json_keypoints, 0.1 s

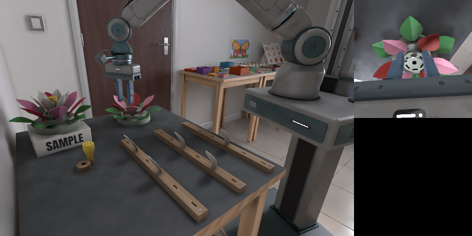R 614 -212 874, -1 0 -100, 69 -72 0, 33. Base. Camera 700 497 1080, -35 -86 -37, -93 36 2
{"arm": {"points": [614.6, -212.2, 994.4, 595.6, -193.1, 874.5, 632.1, -231.3, 874.3]}, "base": [0.0, 0.0, 0.000]}

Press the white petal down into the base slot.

{"arm": {"points": [613.7, -209.2, 1014.3, 594.7, -190.1, 894.4, 631.3, -228.2, 894.2]}}
